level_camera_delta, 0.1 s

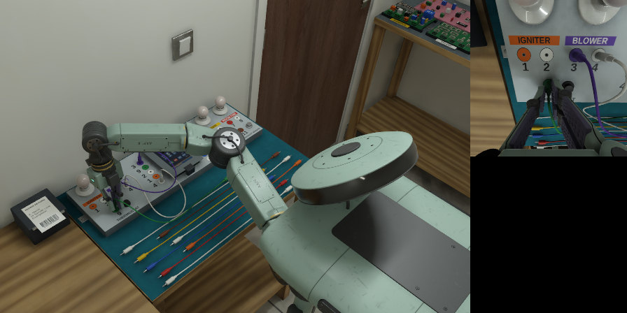R -308 1190 989, 11 99 -10, 71 0 71, 11. Base. Camera 2112, 3 70 71, 100 -5 0

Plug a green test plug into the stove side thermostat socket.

R499498500500500500495 B500500500
